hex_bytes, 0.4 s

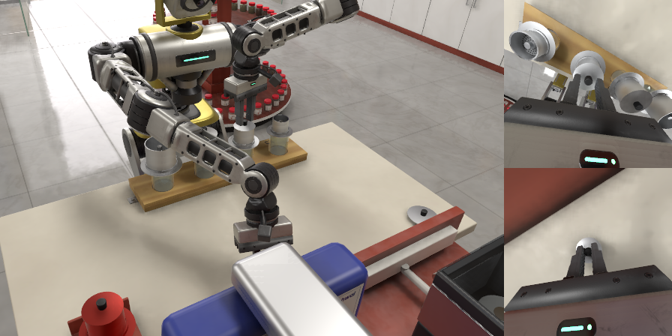R 58 711 611, 10 93 -36, -96 0 -26, 14. L 5 573 1031, 0 100 0, -70 0 -72, 28. Base. Camera 737, 2 58 81, 100 -4 0

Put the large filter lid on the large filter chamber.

7D47AA66283D800769FF2A4C718713812890801A9D800800800
